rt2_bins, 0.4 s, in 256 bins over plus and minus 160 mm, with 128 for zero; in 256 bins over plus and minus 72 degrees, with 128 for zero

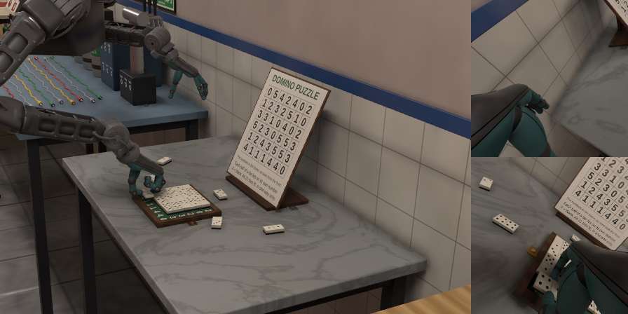R 255 -248 22, -5 -2 -100, 85 53 -5, 11, tips 17 29 106, 18 65 108, 6 45 62, -10 43 56. L 295 352 155, 0 0 -100, -100 0 0, 96, tips 15 12 123, 21 -106 124, 4 -106 125, -13 -107 122. Camera 586 -1941 755, -5 94 -34, 100 6 2

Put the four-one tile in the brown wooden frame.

0 129 131 124 139 110 127 255 128 128 128 128 128 128 128 128 128 128 128 128 128 128 128 128 128 128 0 128 128 128 128 128 128 128 128 128 128 128 128
